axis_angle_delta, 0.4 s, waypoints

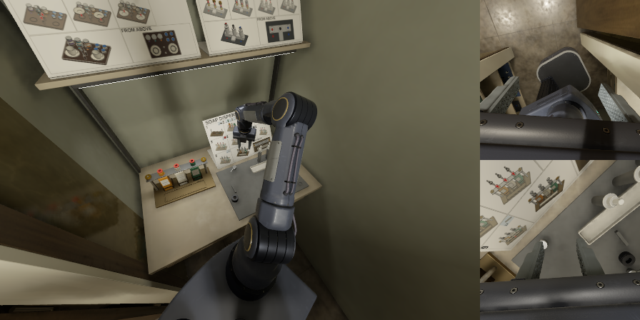R 459 -531 171, 6 -8 -99, -84 -54 -1, 44. L 169 385 390, 0 0 -100, 82 -57 0, 110. Base. Head -45 48. Camera 26 -57 779, 47 -47 -75, -71 -70 0

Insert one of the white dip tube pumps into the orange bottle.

right position: -4.5 -9.2 -0.5; rotation: 0.82 0.58 0.02 6.3
left position: 0.0 0.0 0.0
base: 0.0 0.0 0.0
